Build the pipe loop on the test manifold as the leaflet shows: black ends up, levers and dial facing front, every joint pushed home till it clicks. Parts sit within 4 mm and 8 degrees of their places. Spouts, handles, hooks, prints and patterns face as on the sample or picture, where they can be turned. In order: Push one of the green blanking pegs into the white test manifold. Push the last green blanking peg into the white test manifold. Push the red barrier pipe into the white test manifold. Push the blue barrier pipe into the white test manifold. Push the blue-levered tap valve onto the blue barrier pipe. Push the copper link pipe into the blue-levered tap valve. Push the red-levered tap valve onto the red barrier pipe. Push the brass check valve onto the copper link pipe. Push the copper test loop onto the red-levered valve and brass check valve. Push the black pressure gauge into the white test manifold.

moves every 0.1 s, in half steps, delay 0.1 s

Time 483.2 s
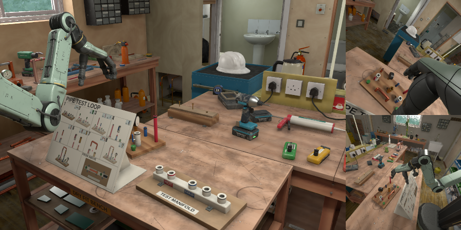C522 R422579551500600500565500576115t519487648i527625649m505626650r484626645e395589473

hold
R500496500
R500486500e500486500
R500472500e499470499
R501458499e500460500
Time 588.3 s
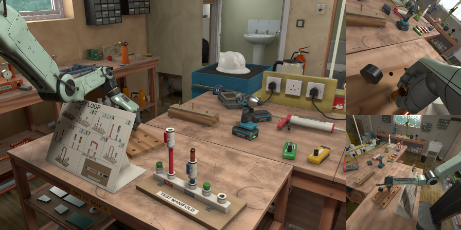C522 R449640570490599502596510475019t519535648i531573650m508573649r487549572e405570489

R543448462500494500500t503517495i498490496m500493497r499501497
R561452445500492500500t503520494i498489496m500492496
R568458435500492500500t503522494i498488496m500491496r499502499
R567462433500492500500
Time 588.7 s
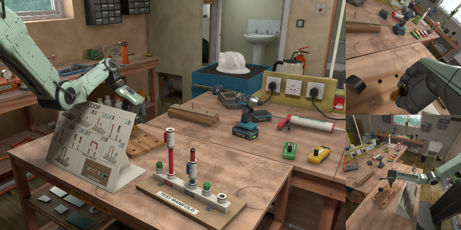C522 R460628561490599502597510480018t519535648i531573650m508573649r486550568e408577478

R566464432500492500500r500501499
R565464430500492500500
R561466427498490501500
R560466425497490499500
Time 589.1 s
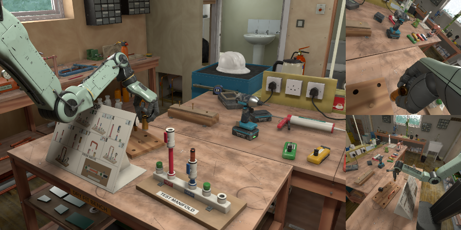C522 R473621547489599502598511486018t519535648i531573650m508573649r486552567e412580470

R559468424499492498500
R557468423500492500500
R553468420500492500500
R553466420499492498500
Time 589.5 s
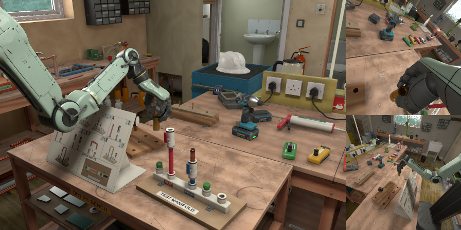C522 R486614530489599501599511493018t519535648i531573650m508573649r486552567e415584461

R550466419497492499500
R549466418497490499500
R546468415500490500500
R543468414500492500500
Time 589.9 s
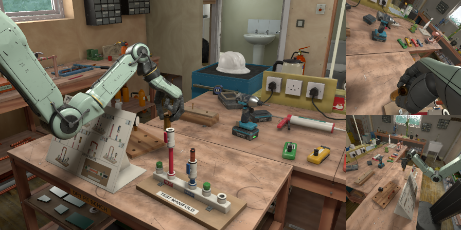C522 R499605509489599500599511501018t519535648i531573650m508573649r486552567e419585452

R540468413500492500500
R539468411499490498500
R537468411497490499500
R534470410498492501500
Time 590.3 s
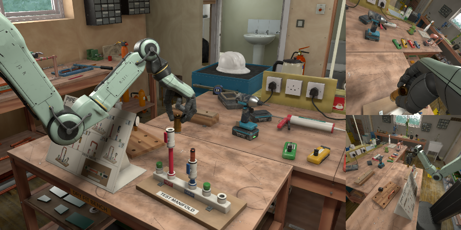C522 R508598489490599499599510508018t519535648i531573650m508573649r486552567e423586445

R533470408500492500500
R529474410500490500500
R523480420498492501500
R516490433497494499500
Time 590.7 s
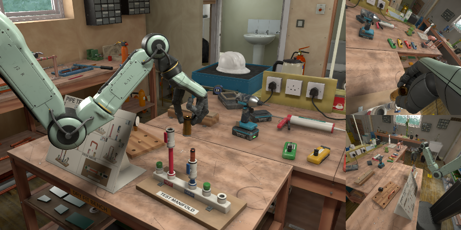C522 R515592469489599499598511515018t519535648i531573650m508573649r486552567e428585438

R511504456499496498500
R505514479500498500500
R501512493
hold
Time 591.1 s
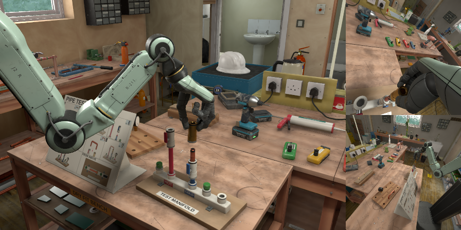C522 R517594460490599498598511518018t519535648i531573650m508573649r486552567e428586435

hold
hold
R500510500503500494500
R500520500507500492500t504521493i497487495
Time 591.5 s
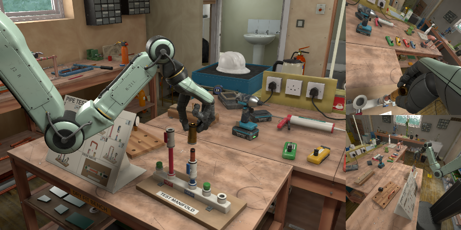C522 R517595460492600499598508518018t519535648i531573650m508573649r486552567e426586434

R497524499506500495500
R497520499
R498516501
R501512502
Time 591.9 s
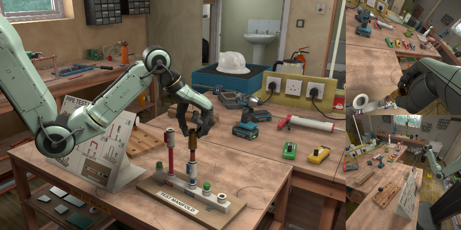C522 R517599460494600501598506518018t520535648i530573650m508573649r486552567e422588433

R500512500
R500510500
hold
R498502501
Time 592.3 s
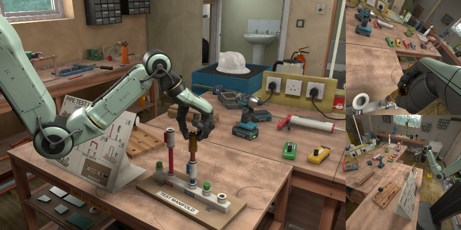C522 R517601461494600502598506518018t520535648i530573650m508572649r486552567e421588433

hold
hold
R499510498t503525492i498485495m499489496
R499518498t503527491i498484494m499488495
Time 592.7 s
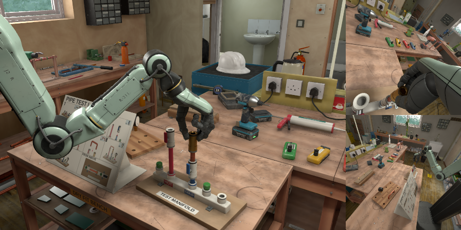C522 R517602461494600502598505518018t520535648i530573650m508572649r486552567e421588433

R498522501t504528490
R500520500t504528490i497484494
R500520500
R498522501
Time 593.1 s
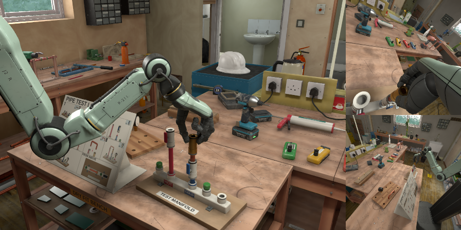C522 R517604460495600502598505518017t519536648i531573650m507572649r486552567e419589432

R498524501
R498526501
hold
R497518499
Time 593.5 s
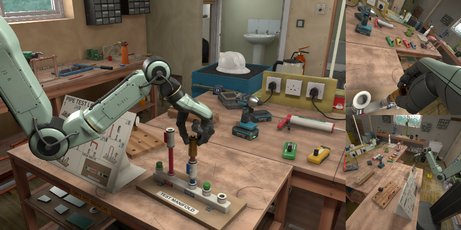C522 R517606461495600502598505518017t520535648i531572650m507572649r486552567e418589432

hold
hold
R498506501
R498494501
R500494500
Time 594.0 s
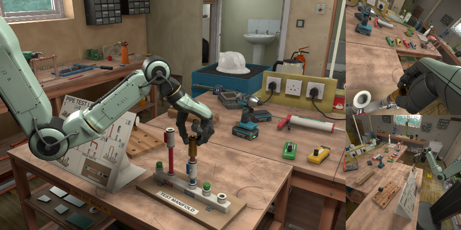C522 R517605461494600502598505518017t520535648i531572650m507572649r486552567e419589432

hold
hold
R497502499t502522493i498488496m500492497
R497508499t501508498i499496499m500497499
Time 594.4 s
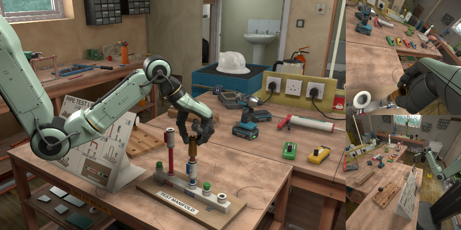C522 R517605461494600502598505518018t520535648i531572650m507572649r486552567e419589432

R497506499t500499500i500501500m500501500
R498502501
R498500501t500499500i500501500m500501500
R498498501m500501500
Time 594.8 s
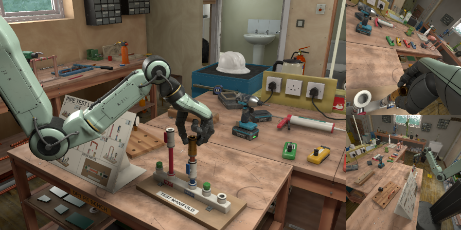C522 R517605461494600502598505518021t520533648i531574650m507573649r486552567e418589432

Rt500497500i500503500m500503500
R500498500t500494500i500508500m500508500r500499504
Rt500491500i499513499m501513500r500497507
Ri499511500m501512500r500497509
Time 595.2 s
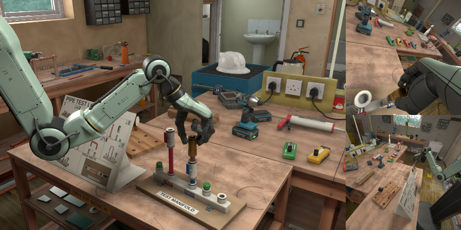C522 R517605461494600501598506518031t519529648i531580650m507579649r486551569e419589432

Rt500497500i500506500m501506500r500498508
R500498500t500504500i500498500m500498500r501500506
R500488500t500505500i500499500m500499500
R500478500t501514498i499495499m500496499r500500499
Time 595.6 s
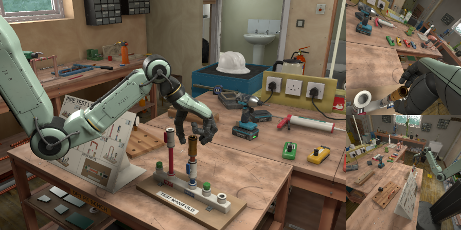C522 R517605461494600501598506518041t519527648i531587650m508586649r487548579e419589433

R511470503t500501500i500498500m500499500r500500501
R526470507t500504500i500498500m500498500r499500500
R553484515t501512497i500494499m500493499r500500498
R574496520t502522494i499489498m500489497r500500496
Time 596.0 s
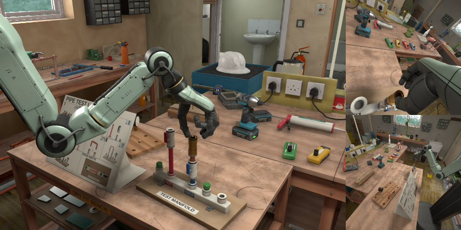C522 R521599462494600502598506518032t520533648i530584650m508584649r486549579e427586434

R572500521t500493501i500501501m500501501r500500501
R559500518t499485503
R543498513
R526498507
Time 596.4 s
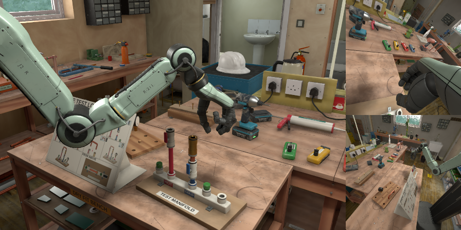C522 R536599466493600501598507518031t520532648i530583650m508583650r486549579e438580437

R513500502
hold
hold
hold
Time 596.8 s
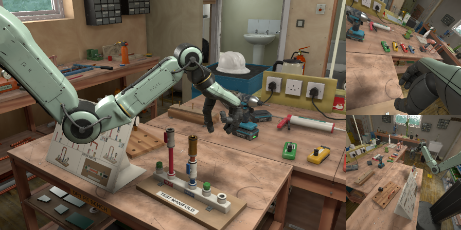C522 R538599467494600501598506518035t520529648i530583650m508584650r486549580e439580438

B496500500
B486500500
B472500499
B460500496
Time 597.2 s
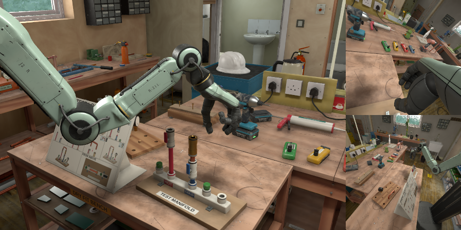C522 R537599465494600501598506519035t520529648i530584650m508584650r486549580e438580435

B454501495
B456501495
B463501498
B475501500
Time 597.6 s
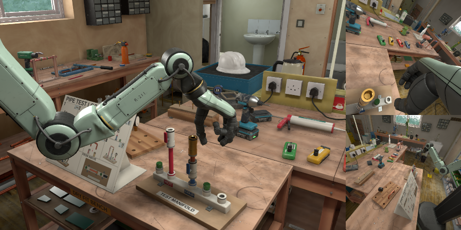C522 R529598441494600502598505518035t520529648i530584650m508584650r486549580e430580414

hold
hold
hold
hold
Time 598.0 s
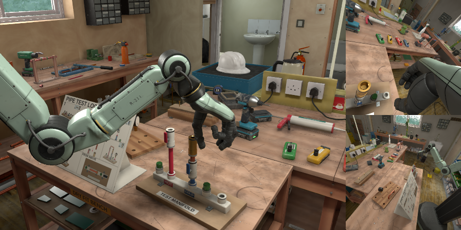C522 R529599440494600502598506518035t520529648i530584650m508584650r486549580e430580411

hold
hold
hold
hold
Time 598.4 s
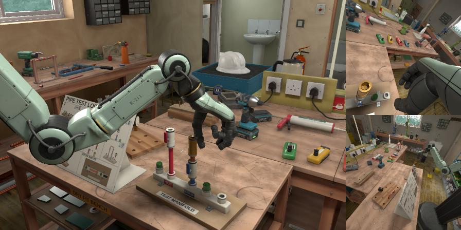C522 R529598440494600502598506518035t520529648i530584650m508584650r486549580e429580412

hold
hold
R498486501 B500500500
R497472506
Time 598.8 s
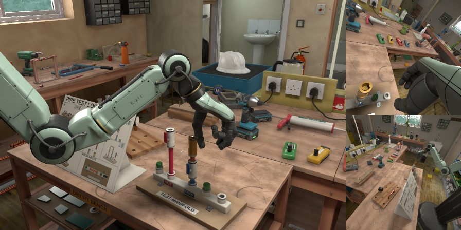C522 R529598441494600501598506518035t520529648i530584650m508584650r486549580e429580412

R492462524500498500500
R486460546498494501500
R476472571498492501500
R469488591499490503500
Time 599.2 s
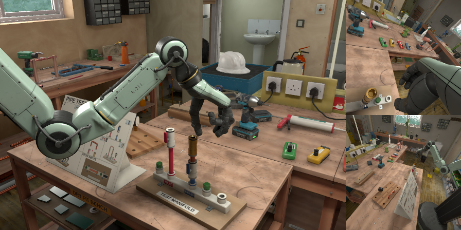C522 R526590448494600501598506521035t520529648i530584650m508584650r486549580e432578415

R463502597499490503500
R460512596499490503500
R459520594499490503500
R458524592499490503500
